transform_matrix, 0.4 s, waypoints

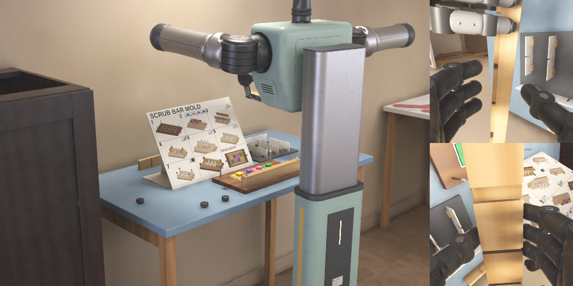R 399 -214 1093, 5 72 -69, 0 69 72, 36, tips 0 -28 144, 23 26 146, 0 26 146, -23 26 147. L 485 -175 1124, -1 -70 -71, 1 71 -70, 40, tips 0 30 145, 23 -28 147, 0 -28 147, -23 -28 147. Base. Camera -1496 1323 1638, 81 -52 -28, -54 -84 -1
right matrix: -0.999 -0.002 0.048 0.399 0.033 0.692 0.721 -0.214 -0.035 0.722 -0.691 1.093; gripper: 0.036; thumb: 0.000 -0.028 0.144; index: 0.023 0.026 0.146; middle: 0.000 0.026 0.146; ring: -0.023 0.026 0.147
left matrix: -1.000 0.011 -0.010 0.485 0.015 0.713 -0.701 -0.175 -0.001 -0.701 -0.713 1.124; gripper: 0.040; thumb: 0.000 0.030 0.145; index: 0.023 -0.028 0.147; middle: 0.000 -0.028 0.147; ring: -0.023 -0.028 0.147
base: 0.000 0.000 0.000

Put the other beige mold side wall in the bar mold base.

right matrix: -0.999 -0.005 0.050 0.399 0.033 0.692 0.721 -0.215 -0.038 0.722 -0.691 1.093; gripper: 0.021; thumb: 0.000 -0.002 0.135; index: 0.023 0.012 0.142; middle: 0.000 0.011 0.142; ring: -0.023 0.011 0.142
left matrix: -1.000 0.011 0.000 0.485 0.007 0.710 -0.704 -0.199 -0.008 -0.704 -0.710 1.098
